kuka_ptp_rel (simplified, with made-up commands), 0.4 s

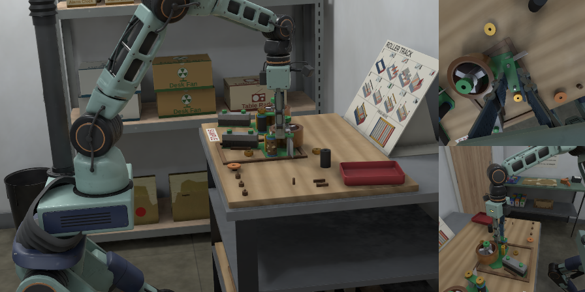R joints 15 27 41 93 -19 67 -135, 513 138 97, 1 0 -100, -25 -97 0, 22. Torso joints 218. Base. Camera 160 -1558 614, 10 95 -31, 99 -12 -5

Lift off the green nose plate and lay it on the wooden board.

PTP_REL {A1 0.73, A2 -1.55, A3 0.62, A4 -2.13, A5 1.24, A6 3.30, A7 -1.26}
GRIP(14.9)
